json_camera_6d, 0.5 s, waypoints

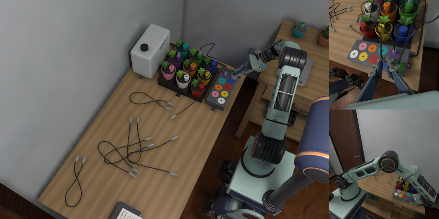R 394 -191 1736, -64 41 65, -5 -86 51, 12. Base. Camera 1511, 0 -50 -87
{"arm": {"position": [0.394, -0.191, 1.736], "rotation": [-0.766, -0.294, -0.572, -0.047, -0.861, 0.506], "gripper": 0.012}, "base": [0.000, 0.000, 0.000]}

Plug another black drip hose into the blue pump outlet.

{"arm": {"position": [0.394, -0.183, 1.748], "rotation": [-0.761, -0.294, -0.578, -0.047, -0.864, 0.501], "gripper": 0.000}, "base": [0.000, 0.000, 0.000]}
